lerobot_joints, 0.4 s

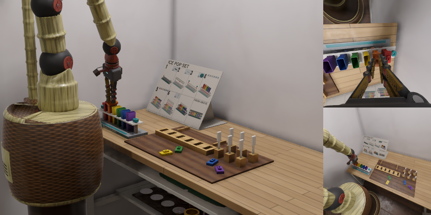R joints -35 -9 51 111 41 17 -15, 358 298 139, 8 29 -95, -22 94 27, 11. Torso joints 264. Base. Camera -406 -1923 767, 40 87 -28, 91 -42 0
{"j1.pos": -35.3, "j2.pos": -8.9, "j3.pos": 51.0, "j4.pos": 111.1, "j5.pos": 41.5, "j6.pos": 16.8, "j7.pos": -15.3, "grip.pos": 8, "t1.pos": 264.4, "forward.pos": 0.0, "left.pos": 0.0, "turn_left.pos": 0.0}

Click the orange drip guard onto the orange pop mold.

{"j1.pos": -39.0, "j2.pos": 4.5, "j3.pos": 34.6, "j4.pos": 115.2, "j5.pos": 19.4, "j6.pos": 18.6, "j7.pos": 9.4, "grip.pos": 5, "t1.pos": 264.4, "forward.pos": 0.0, "left.pos": 0.0, "turn_left.pos": 0.0}
